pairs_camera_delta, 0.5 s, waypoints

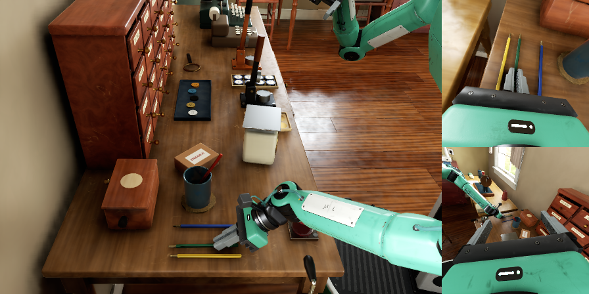R 235 -389 956, -54 66 -51, -81 -58 11, 110. L -3 232 861, -77 53 36, -5 -61 79, 6. Camera 723, 2 -79 -61

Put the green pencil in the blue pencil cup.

R: position x=+0 y=+0 z=+0 rotation rx=+0.0 ry=+0.0 rz=+0.0 | L: position x=+0 y=-25 z=-16 rotation rx=+1.1 ry=+2.0 rz=-4.2 grip=-6
